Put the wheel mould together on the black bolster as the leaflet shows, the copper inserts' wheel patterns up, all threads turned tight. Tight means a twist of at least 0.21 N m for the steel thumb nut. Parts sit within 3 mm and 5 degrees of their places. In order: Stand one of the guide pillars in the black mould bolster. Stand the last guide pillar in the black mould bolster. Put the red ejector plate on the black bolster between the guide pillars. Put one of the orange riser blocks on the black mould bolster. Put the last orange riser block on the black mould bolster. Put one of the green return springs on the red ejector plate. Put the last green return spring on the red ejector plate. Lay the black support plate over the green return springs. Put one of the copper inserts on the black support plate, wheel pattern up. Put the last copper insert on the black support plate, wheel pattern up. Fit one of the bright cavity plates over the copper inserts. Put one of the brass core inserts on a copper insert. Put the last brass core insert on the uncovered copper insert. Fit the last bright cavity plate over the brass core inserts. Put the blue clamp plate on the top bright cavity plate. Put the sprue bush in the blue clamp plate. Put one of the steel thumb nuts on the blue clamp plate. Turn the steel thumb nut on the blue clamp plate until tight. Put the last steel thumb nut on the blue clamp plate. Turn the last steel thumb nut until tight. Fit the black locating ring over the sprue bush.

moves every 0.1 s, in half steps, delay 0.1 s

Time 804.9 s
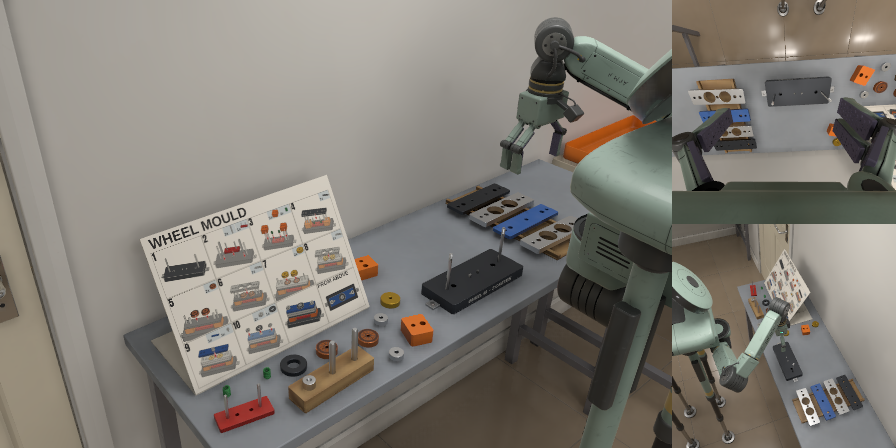C530 R598635546500600500418500443120e673617520

hold
R491504492500502500500
R474512480500506500490e492498509
R451522466500512500500e480498522
R433528454500520500477e469498532
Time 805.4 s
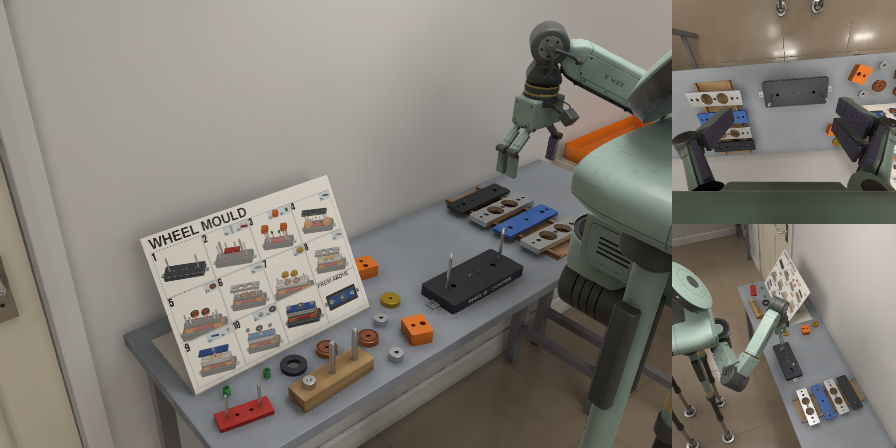C530 R593637542500600500416500446111e671617522

R420534442500524500500e457494540
R417536439500526500472e450490542
R414538437499530502500e444480535
R416538438499532502470e437480536
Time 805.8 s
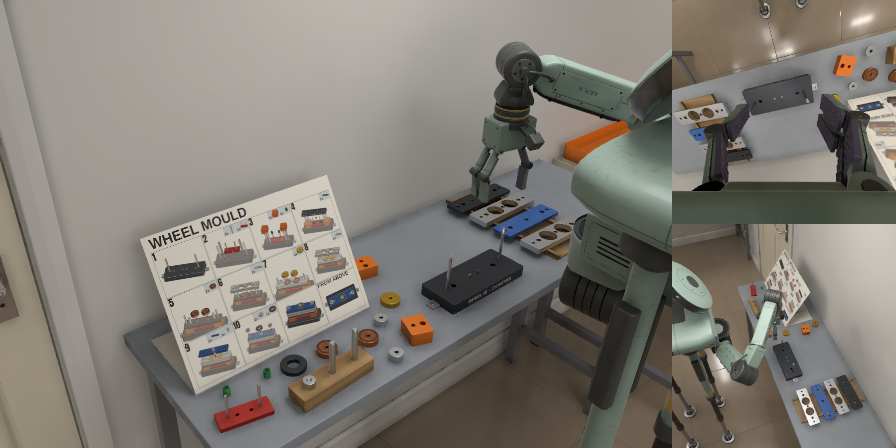C530 R576645530501600501407501464078e661614530

R415538435499534502500e426484540
R414538437499534502468e411496551
R414538437499534502500e400510557
R414538437499536502473e388518559
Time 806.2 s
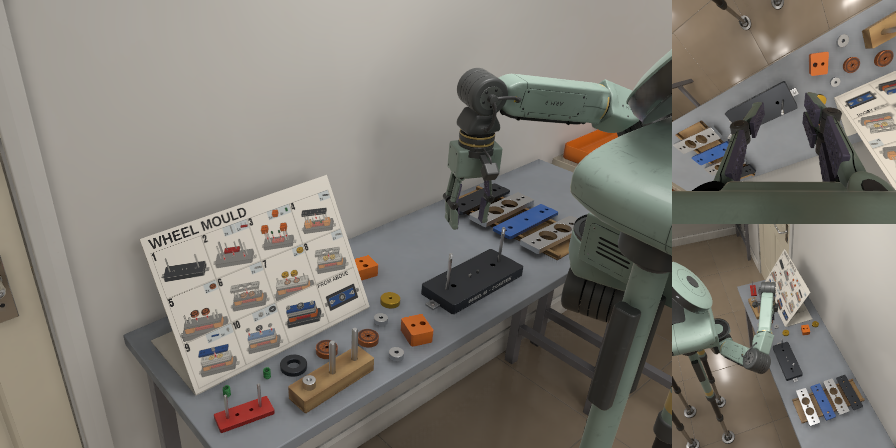C530 R558653517501600501401501487041e642612540

R413538439499536502500e380524553
R412538436499536502500e377516539
R412538436499536502500e375520529
R412536436499536502500e371526521
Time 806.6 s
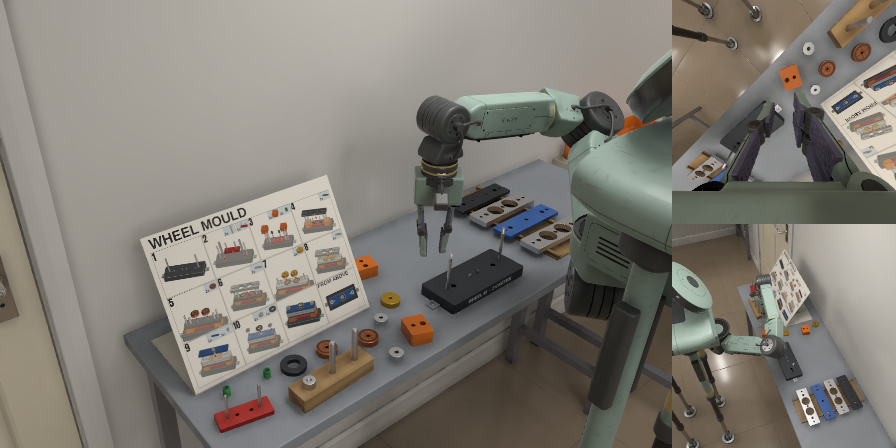C530 R540661504501600501401501513023e617615548

R412538436499534502500e369532511
R413538439499532502500e380522497
R414542437499532502500e386514486
R417544441501528503500e393524485
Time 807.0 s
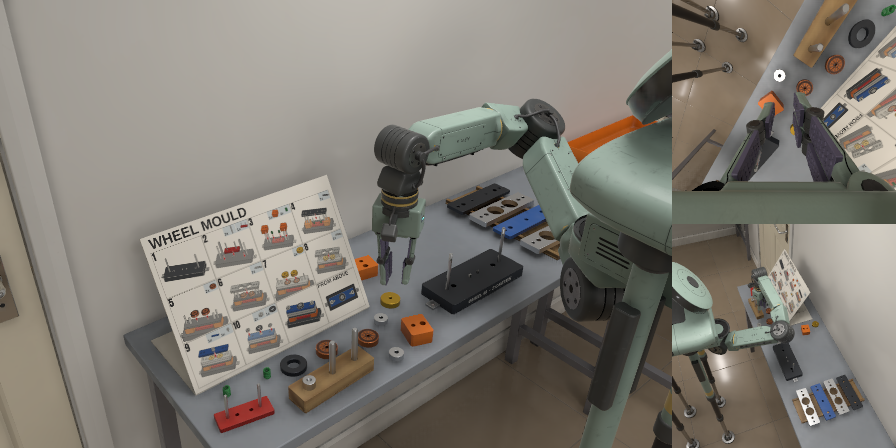C530 R524668493501600500406501533024e596619549

R425548446501524503500e404526481
R438548456499520502500
R456544470499516502500
R474540485499510502500
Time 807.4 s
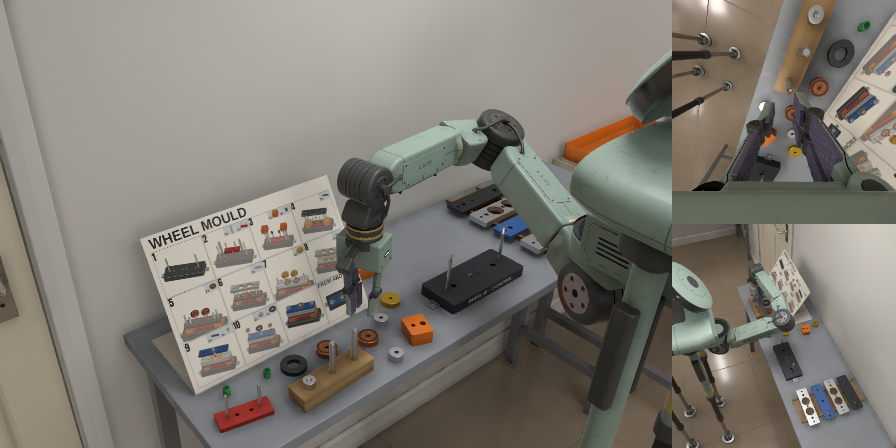C530 R510678482501600500413501549024e574623544

R487530495499506502500
R496514498
hold
hold
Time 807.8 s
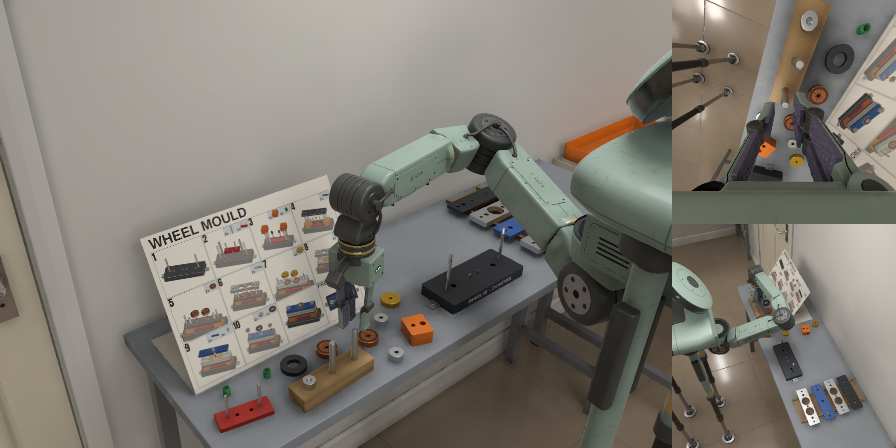C530 R508682481501600500414501552024e572624544

R499502502
R499516502499500502500
R498530504
R498540504
R499542502
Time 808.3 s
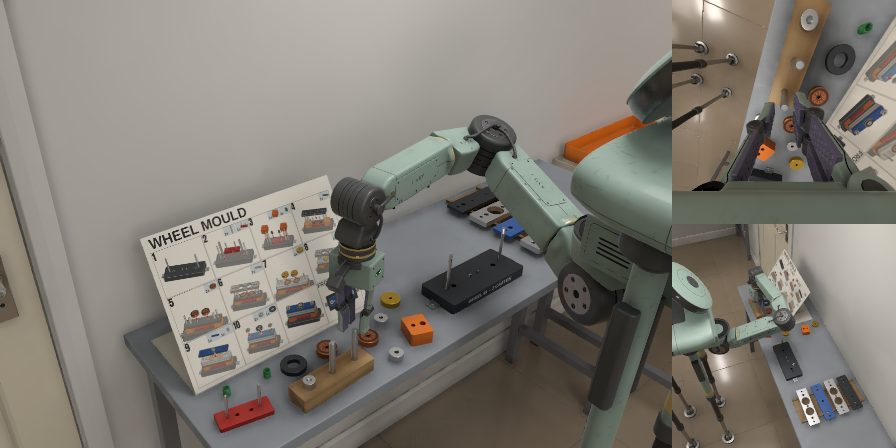C530 R508687481500600500414500552024e573627545

R501538498
R500528500502500501500
R500514500
hold
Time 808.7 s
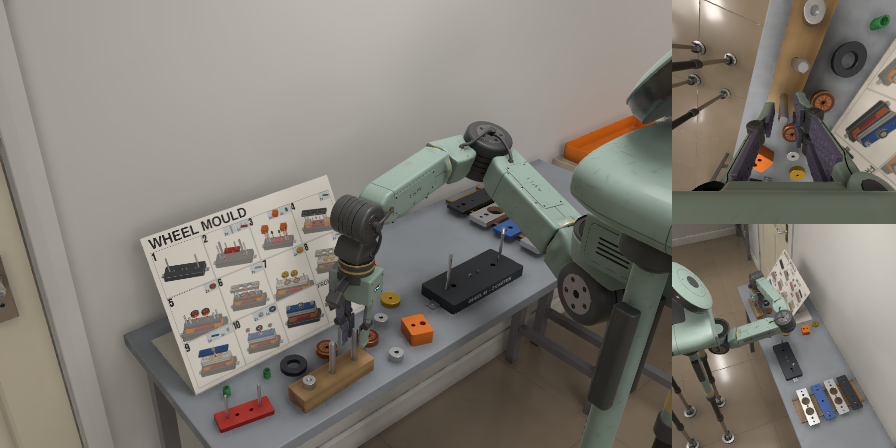C530 R508694481500600500414500552023e572629545

hold
R500500500500500500476
hold
hold
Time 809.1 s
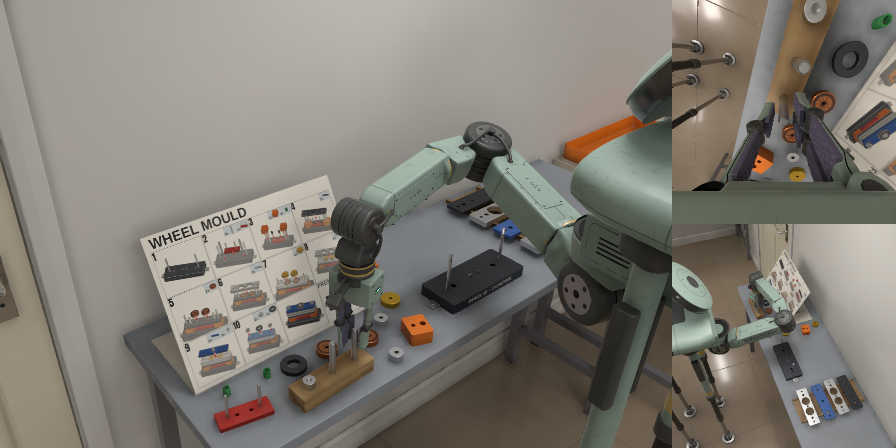C530 R508694481500600500414500552020e572629545

hold
hold
hold
hold
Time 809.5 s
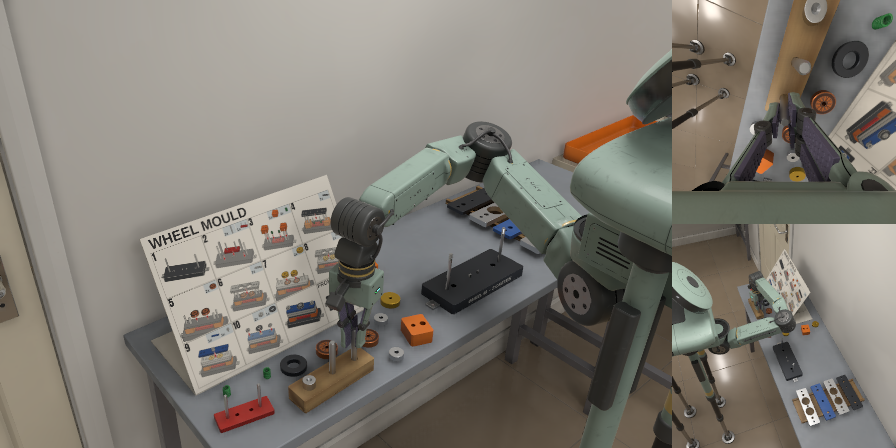C530 R508694481500600500414500552010e572629545

hold
hold
hold
R500486500
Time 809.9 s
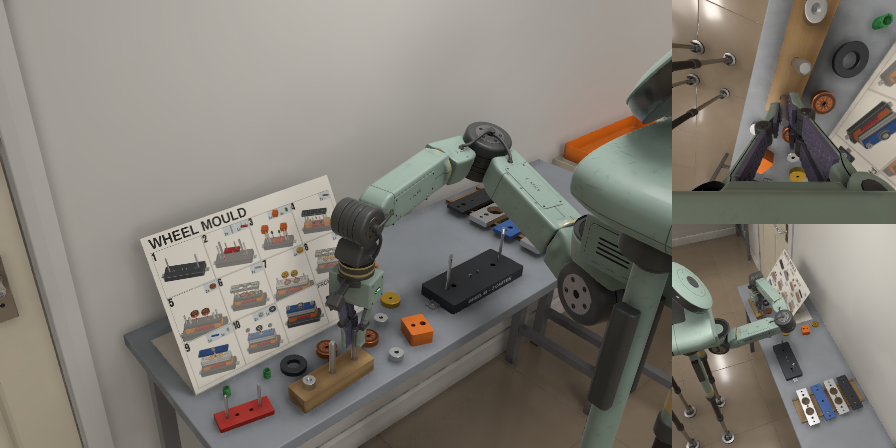C530 R508694481500600500414500552009e572629545

R500470500
R500460500
R501456503
R512446514500506500500
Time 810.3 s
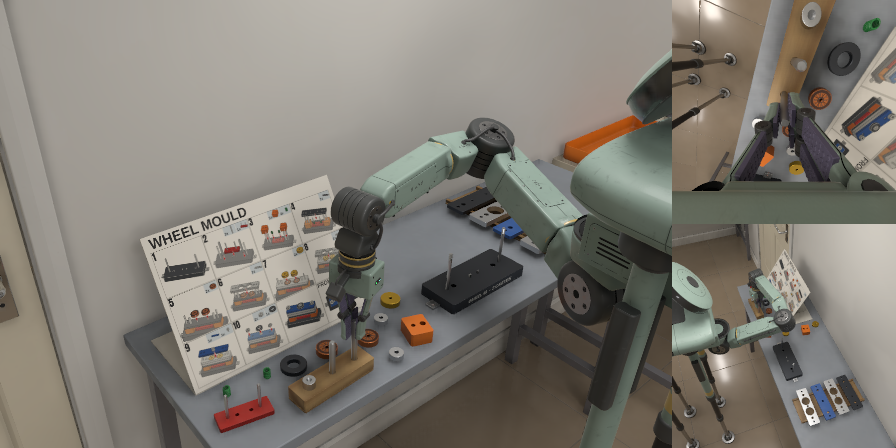C530 R508687481500600500414499552009e573626544

R527434529500514500500
R548436551500520500500
R564444569500524500500
R573454579499528497500
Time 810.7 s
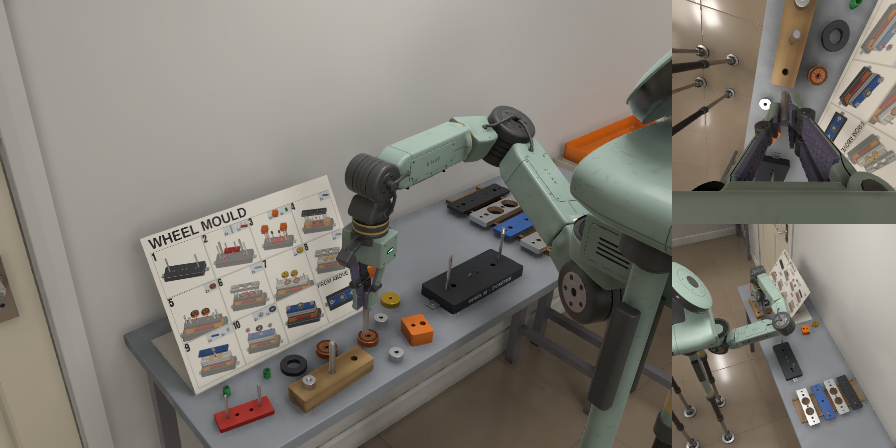C530 R517674491499600500422499562009e587621548

R578458583499532497500
R577464581501532498500
R577466581501534498500
R577466581501534498500
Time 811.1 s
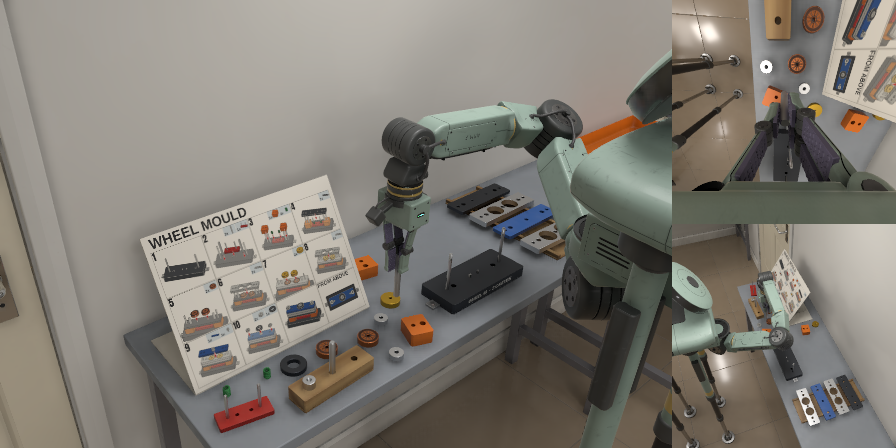C530 R531667506499600500436499577009e606620550

R576466582501534498500
R577466585501534498500
R577466585501532498500
R578470583501530498500
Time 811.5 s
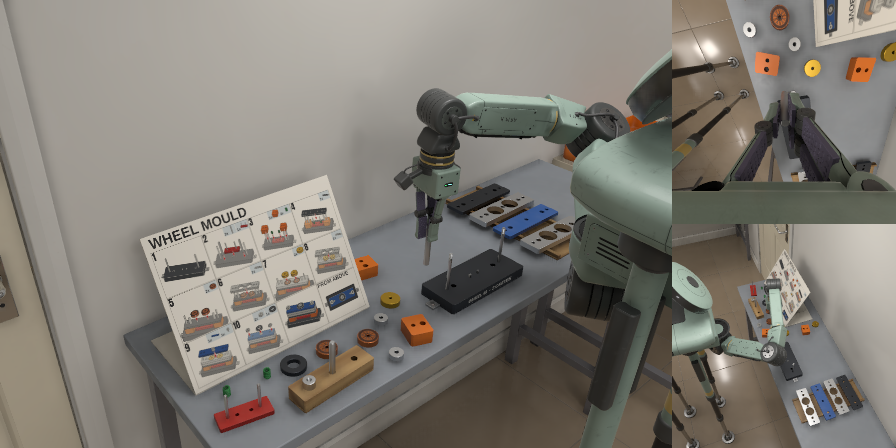C530 R549659525499600500459499591009e633621548

R578480583500528500500
R568510575500524500500e579514473
R555544560501518498500e569508471
R532582533501510498500e548520484
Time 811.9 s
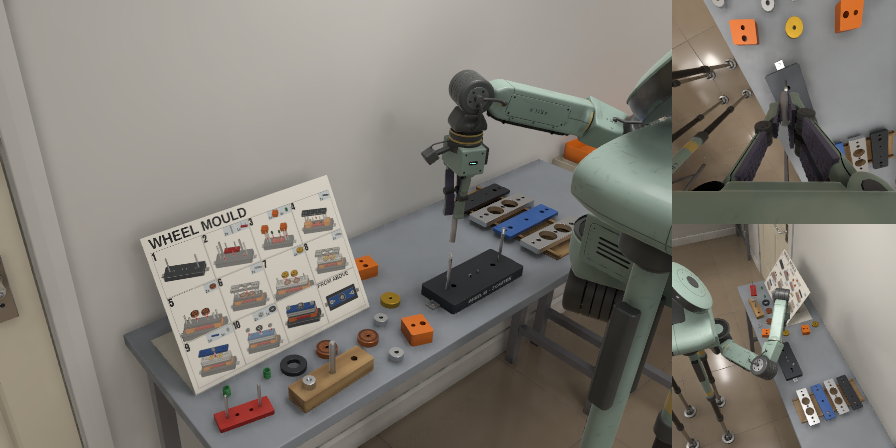C530 R563660539499600500475500597009e650624542

R512602514
R501600503
R498590499
R499566497
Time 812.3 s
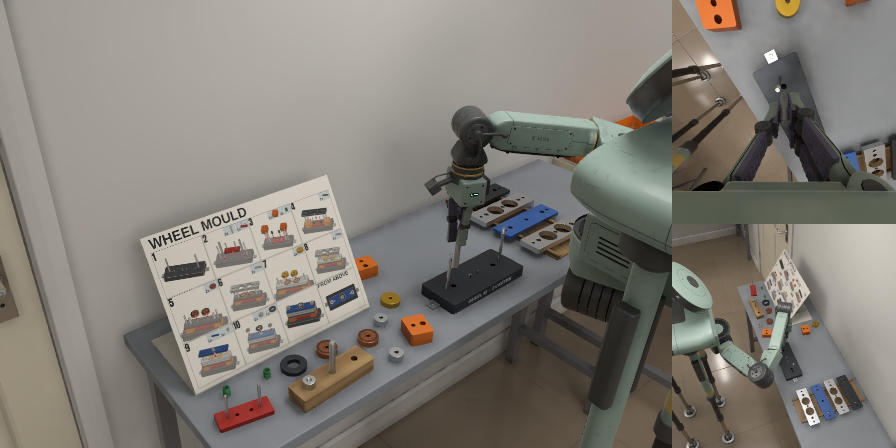C530 R564680541500600500476500597009e654632543

R501548498
R500524500
R500508500
hold
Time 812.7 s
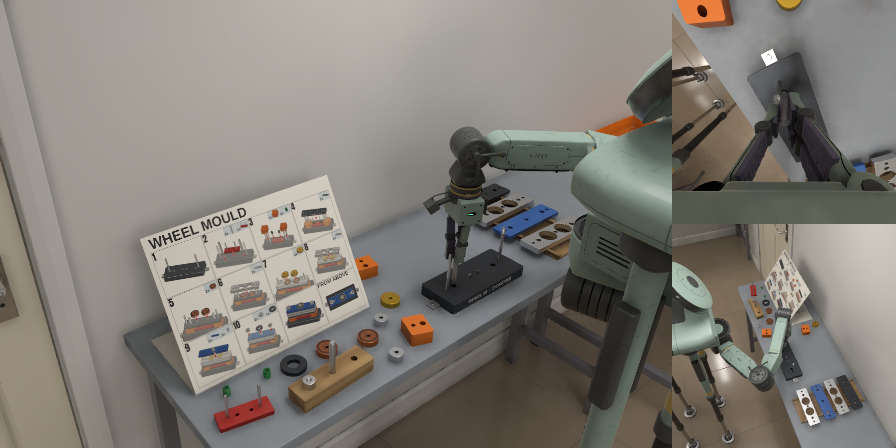C530 R564687541500600500476500597009e654636544

hold
R500502500
R502506501
R502510501
R499510502
R500510500
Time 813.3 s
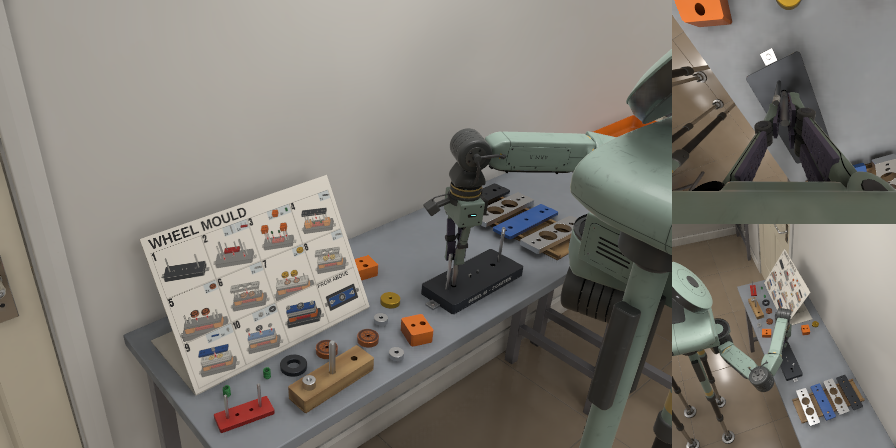C530 R565688541500600500476499597009e655636544

R500512500
R500514500
R500512500
R500510500
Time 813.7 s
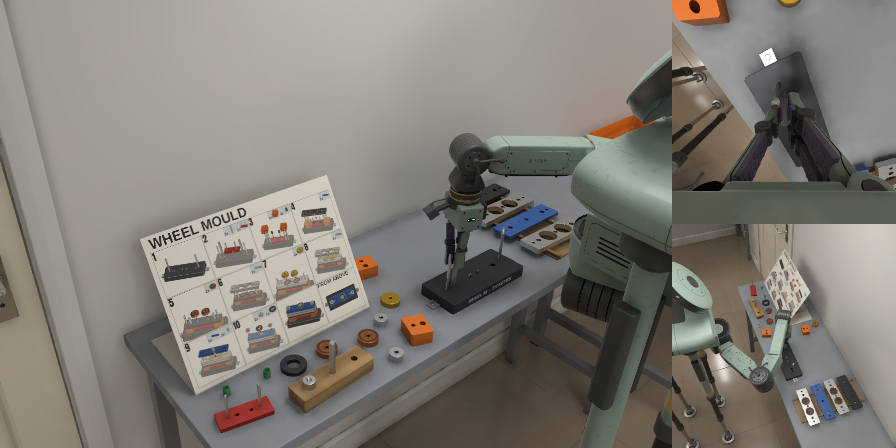C530 R564691541500600500476500597009e655638544

R500510500
R500510500
R500512500
R500510500
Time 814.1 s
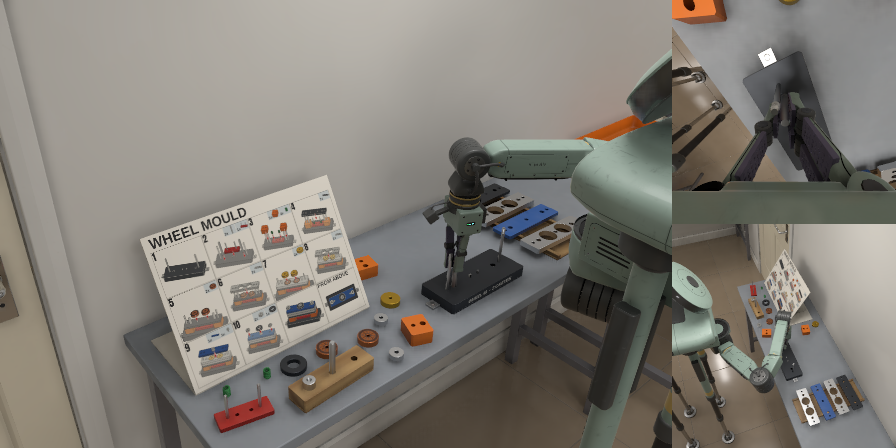C530 R564693541500600500476500597009e655639544

hold
hold
R500502500500500500511
hold
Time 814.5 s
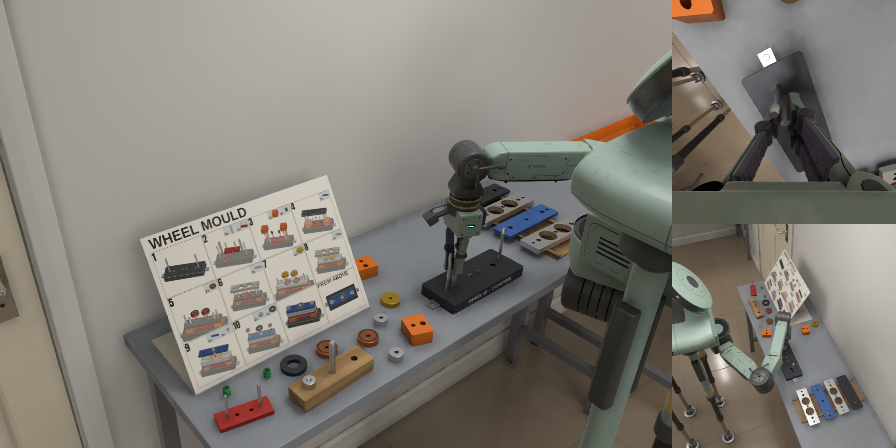C530 R564694541500600500476500597010e655639544

hold
hold
hold
hold
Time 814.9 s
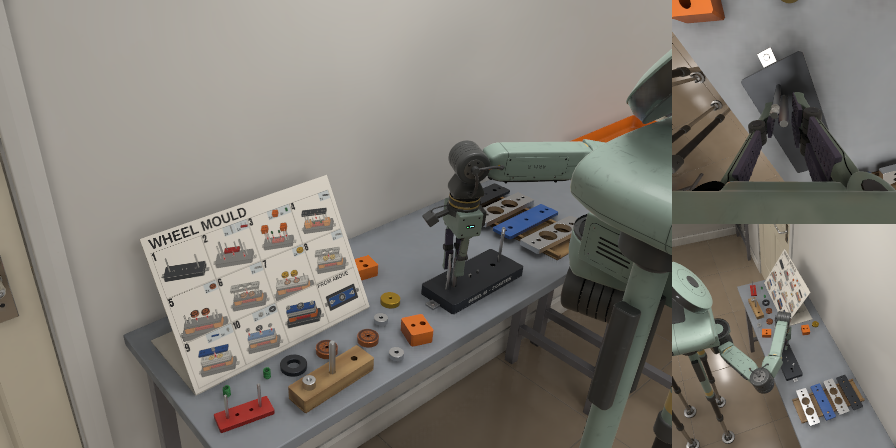C530 R564694541500600500476499597020e655639544

hold
hold
R500476500
R500450500
R496422498
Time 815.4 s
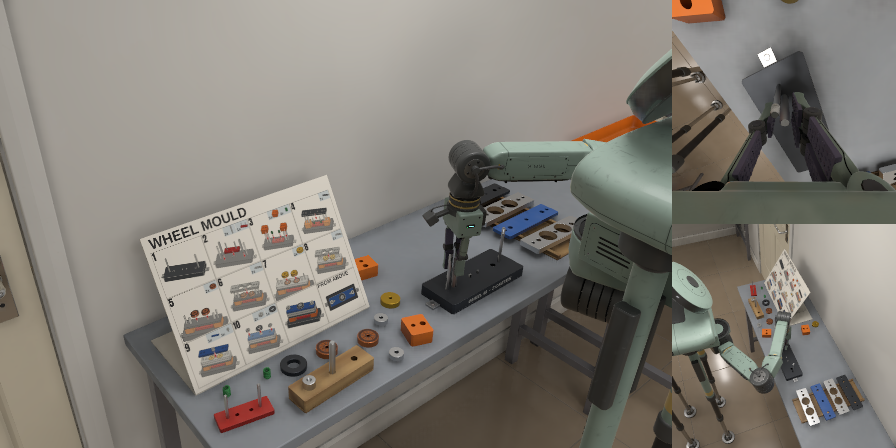C530 R564691541499600500476499597020e655637544

R489410489498498499500
R464424463498492499500
R437454434500488500500
R420478418501486498500
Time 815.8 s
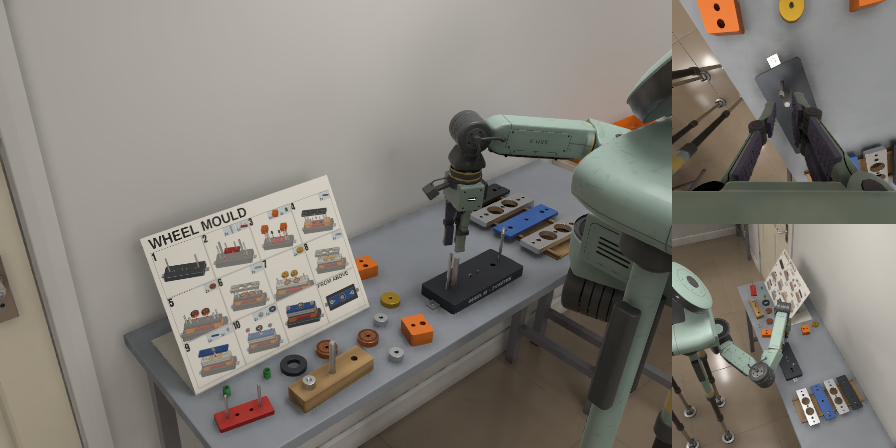C530 R560675536499600500473500596020e646627545

R418492413500486500503
R419500415498486499500
R421502416498484499500e388480518
R420502413499484502500e376510521
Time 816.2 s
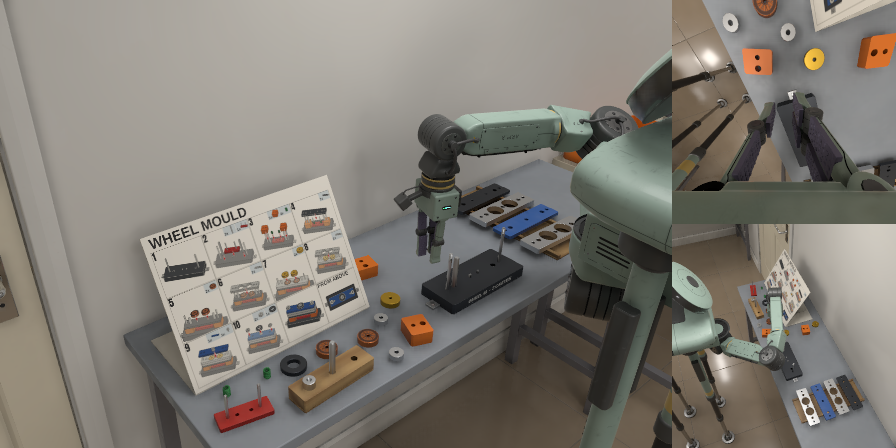C530 R543673519501600500463500593023e624621550

R420504413499484502500e373514513
R417504415499482502500
R419504415499482502500e379490483
R421502416499484502500e374516483
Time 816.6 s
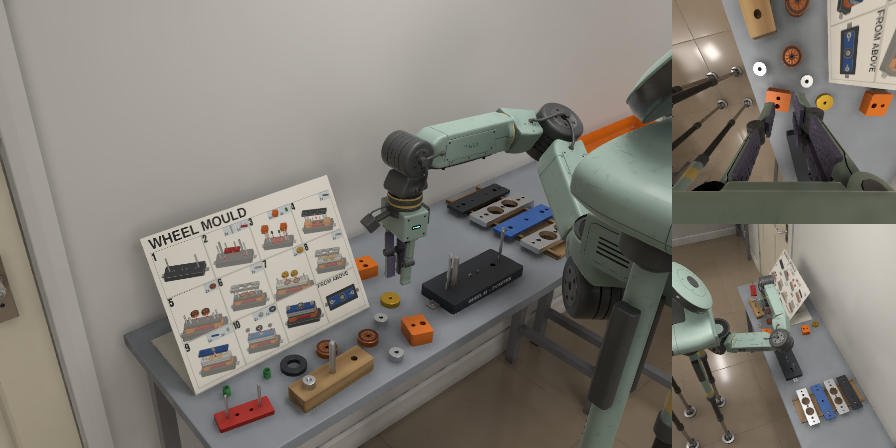C530 R525674501500600500452500588023e597621550

R419504415499486502500e373522476
R418508417499486502500e381510462
R421512416499486502500
R429518426499488502500
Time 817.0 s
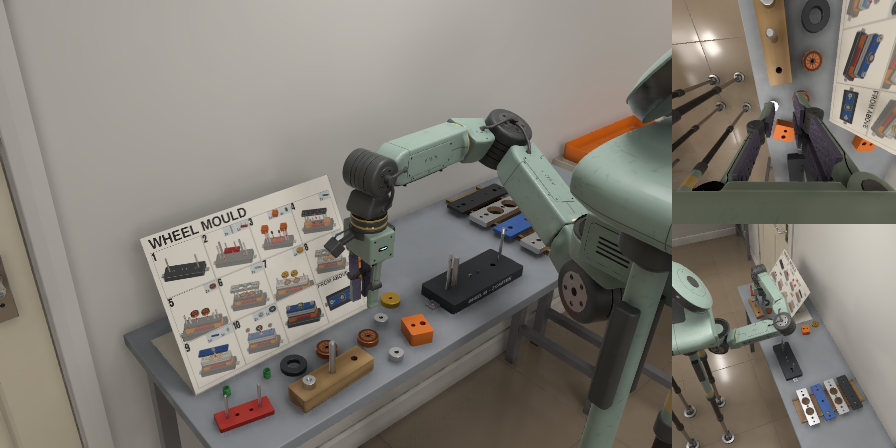C530 R509675484500600500443500582023e572623543

R443526441499490502500
R464532463499492502500
R479534478
R491522492
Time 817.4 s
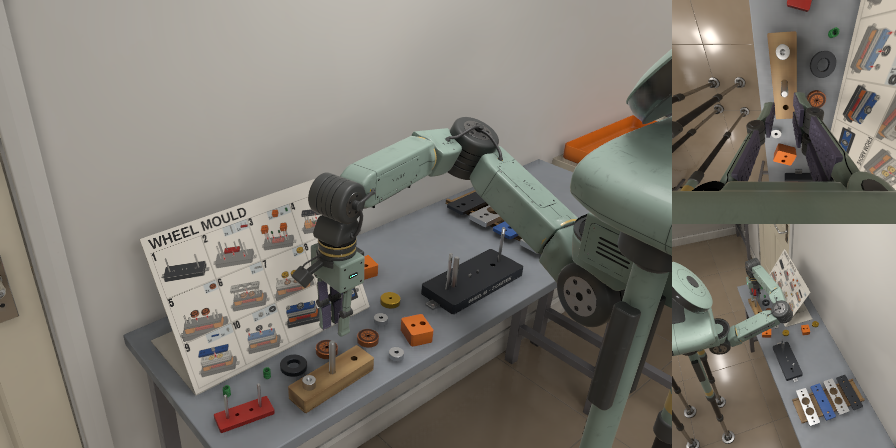C530 R498681472500600500438500578023e561625537

hold
hold
hold
R498516504
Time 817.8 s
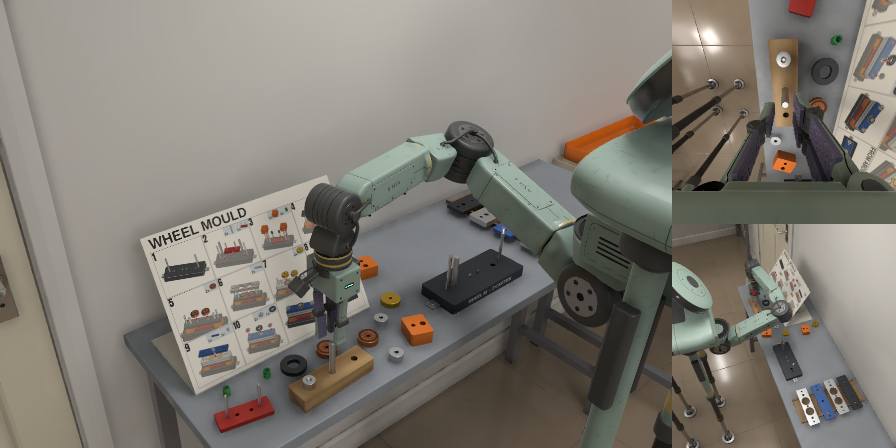C530 R498682472500600500438500578023e560626537

R498532504
R498542504
R499542502
R500536500
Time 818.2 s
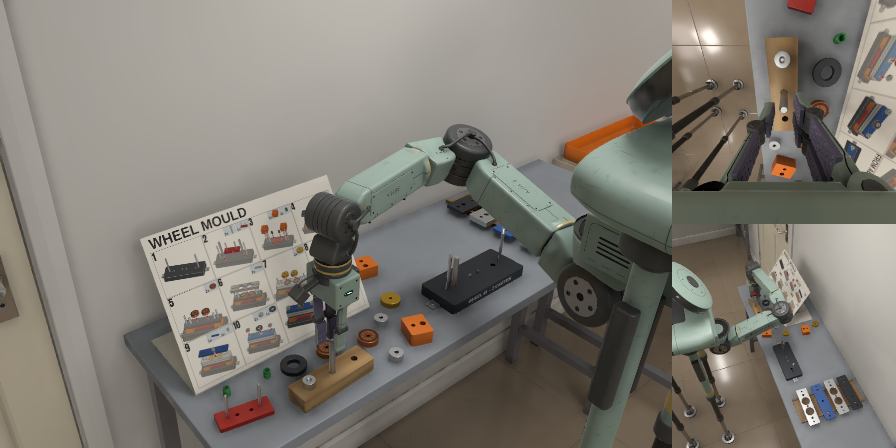C530 R497689472500600500438500578023e560629538

R501528498
R500516500
hold
hold
